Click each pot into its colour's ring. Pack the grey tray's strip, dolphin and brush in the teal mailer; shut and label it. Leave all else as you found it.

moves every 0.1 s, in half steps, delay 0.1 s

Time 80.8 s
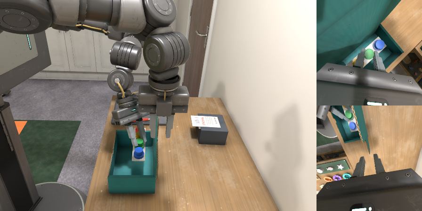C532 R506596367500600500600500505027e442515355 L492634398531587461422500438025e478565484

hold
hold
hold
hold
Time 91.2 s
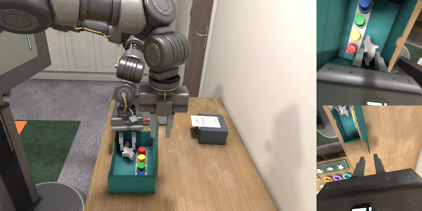C532 R506596367500600500600500505027e442515355 L479655415504597475401500486032e478572492

L497518500500500500508
hold
hold
hold
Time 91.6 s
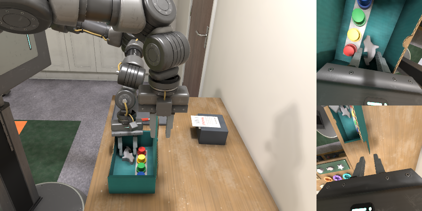C532 R506596367500600500600500505027e442515355 L479658415504597475401500486040e478573492

hold
L497476500
L497450500
L497422500
L497408505500496500500
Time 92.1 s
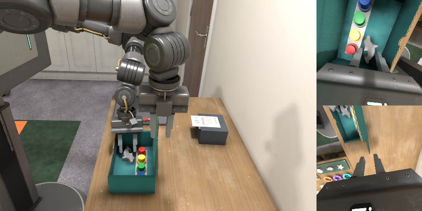C532 R506596367500600500600500505027e442515355 L479651415504597475401500486040e479567492

L500424524502482501500
L502454546503464502482e506462533
L507486563502448504500e504466540
L509504575504440505500e503468541
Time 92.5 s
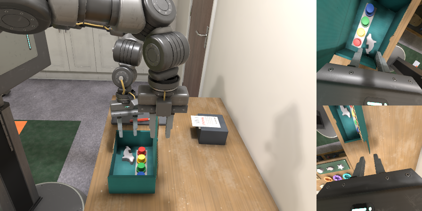C532 R506596367500600500600500505027e442515355 L480638422508597476405500468038e480558498

L505512579504438505500e500482542
L505510577505438503500e500484539
L506510578505438503500e497486535
L506512575505438503500e498484530
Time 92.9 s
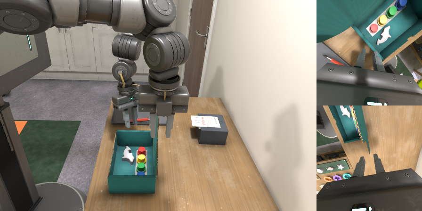C532 R506595368500600500600500505027e442515355 L482639438514598484429498430022e480553507

L505514572504438505500e498484528
L508514569504438505500e496492527
Re510514517 L509514567505436503500e497490522
Re508512516 L510518569503436502500e498488520
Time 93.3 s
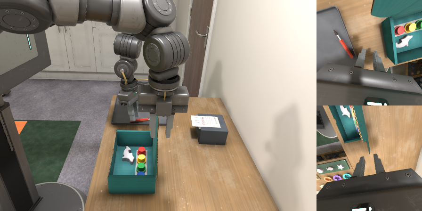C532 R506596367500600500600500505027e442515355 L484642453515599493467499406022e479550514

L516522575503438500500
L521526578502440497500
L518524564501452496500
L514520542501466496500
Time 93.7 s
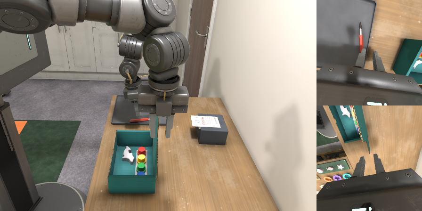C532 R506596367500600500600500505027e442515355 L488647468517598502511500401022e478551522

L506512519501482498500
L499504504
hold
L497500500501500498500
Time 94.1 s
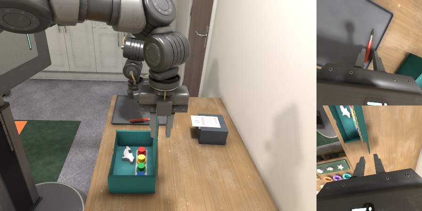C532 R506596367500600500600500505027e442515355 L490649472518598504522500402022e477552523

hold
hold
L493514500
L490526498
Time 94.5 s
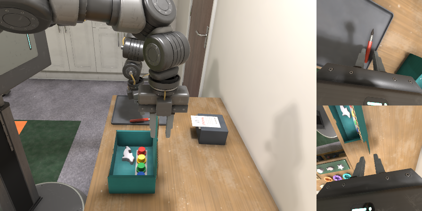C532 R506596368500600500600500505027e442515355 L490649472519598505522500402022e477553523

L493536500
L497538500
L499536502
L502528501
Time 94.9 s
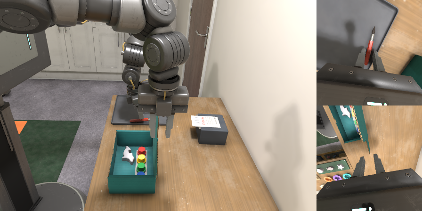C532 R506596368500600500600500505027e442515355 L489656472518598505522501402022e477558522

L500516500
hold
hold
L497500500498500499478
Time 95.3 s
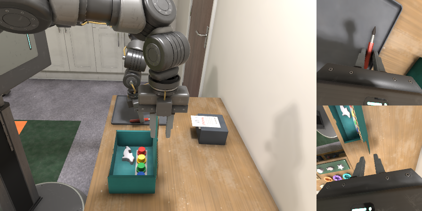C532 R506596367500600500600500505027e442515355 L489659472518598505522501402022e477560522

hold
L496500502500500500500
hold
hold
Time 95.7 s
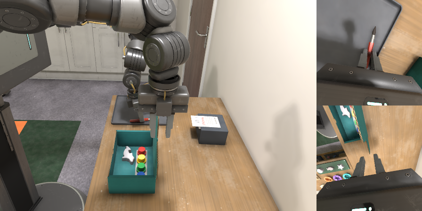C532 R506596368500600500600500505027e442515355 L489659472519598504522500402012e477560522

hold
L498478496500502500500
L496452488500508500500e505460489
L491426467500522503500
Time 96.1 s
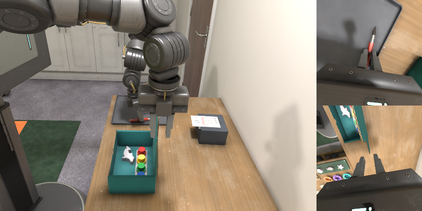C532 R506596368500600500600500505027e442515355 L489656472519598504521500402011e478556522

L483414444502536504500
L468422424502544504500
L453440411500548503500e507440427
L440460404499550504500e505450410
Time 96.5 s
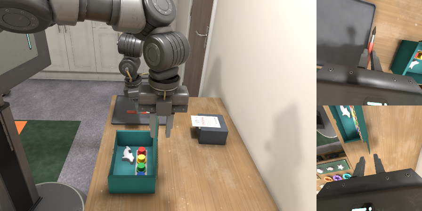C532 R506596368500600500600500505027e442515355 L485640459517599500494501400011e479543511

L437470399500552503500e503470409
L443476394500552503500e500484410
L458478390499552502500e495490411
L483476385497552500500e490488417
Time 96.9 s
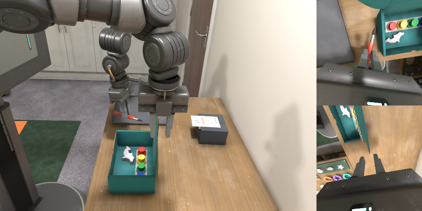C532 R506595367500600500600500505027e442515355 L473633437514599494458501409011e479537491

L506478384497552500500e487490422
L526482384496552499500
L536492386497552498500
L533514394495550497500
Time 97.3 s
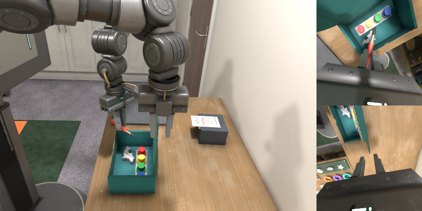C532 R506596367500600500600500505027e442515355 L476629413510599488427499432011e475535474

L524536404495548497500
L510544431496538495500
L501538457498524496500
L498524482498512499500
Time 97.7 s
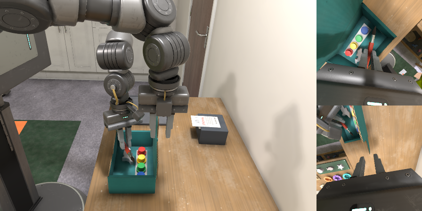C532 R506596367500600500600500505027e442515355 L480635395508598484409500458011e472541462

L498510496
L498504503498500499500
hold
hold
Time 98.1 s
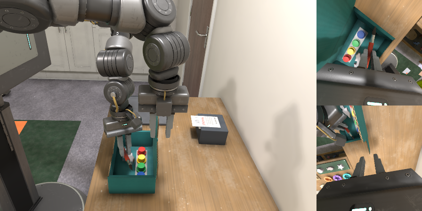C532 R506596368500600500600500505027e442515355 L480637393508598482408500461011e472542461

hold
hold
L493516510500498500500
L490536515
L492558511
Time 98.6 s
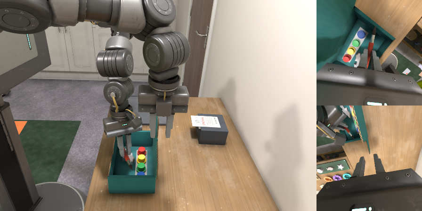C532 R506596367500600500600500505027e442515355 L479639394508598483408500460011e472545462

L497568505
L496570502
L496562502
L496548502
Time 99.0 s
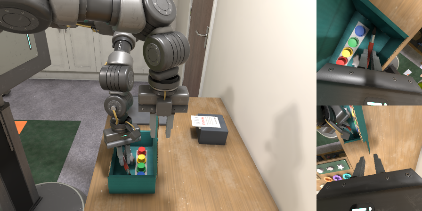C532 R506596367500600500600500505027e442515355 L479653395507598483408500460011e472555461

L497534500500500500510
L497518500
hold
hold
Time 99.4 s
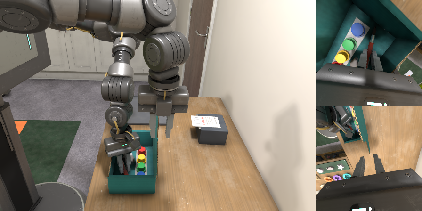C532 R506596367500600500600500505027e442515355 L479659395507598483408500460021e471558460

hold
hold
R493526500 L499478502
R491550496500502500500 L499452502
R490560493 L497426500
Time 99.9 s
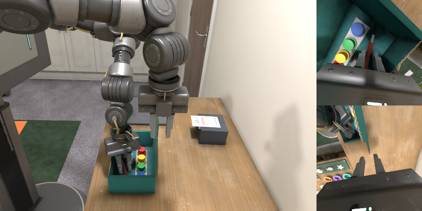C532 R506599367500600500600500505027e442517353 L479656395508598483408500460021e472555461

R491552496 L496408499
R491532499 L498396503503502500500
L500394507504504501505
L502392511504508501500
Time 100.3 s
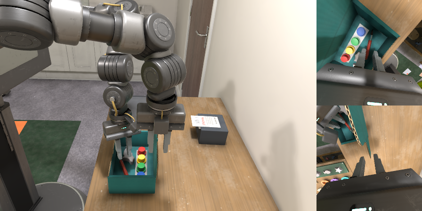C532 R505607366500600500600500504027e443521351 L479636395508598483408501461021e472540463

L502390514504510501500
L504392515506512502500
L507392517506512502500
L508394527509514501500
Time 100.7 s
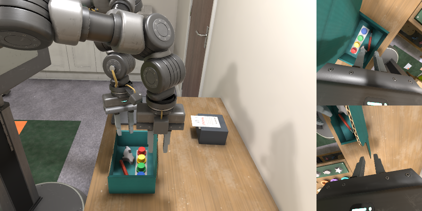C532 R505607366500600500600500504027e443521351 L481613398506599486405501468026e470523467

L509402543509514501500
L516422568509514501500
L521448588508514503500
L526476602508514503500
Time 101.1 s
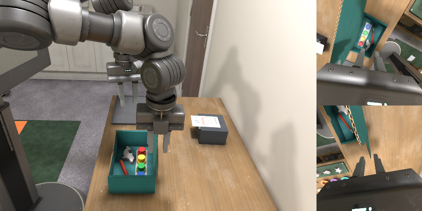C532 R505607366500600500600500504027e443521351 L484594409504600492403502478026e468511477

L527498607506514502500
L538514603506514502500
L549522593508512503500e510508549
L558542568508512503500
